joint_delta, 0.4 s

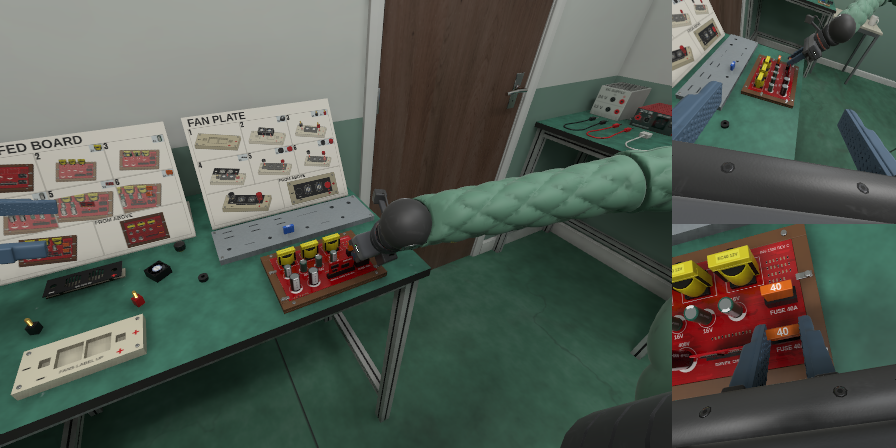R joints 106 76 -122 139 -139 63 77, 611 -346 53, 61 0 -79, 0 -100 0, 28. L joints 44 58 -31 124 123 -54 143, 634 161 280, 6 -96 -27, -100 -7 4, 110. Torso joints 612. Base. Camera 137 -39 547, 72 -36 -59, -45 -90 0

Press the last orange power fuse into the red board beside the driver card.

R483495497494483494513490 L501499499499500499500500 B500500500
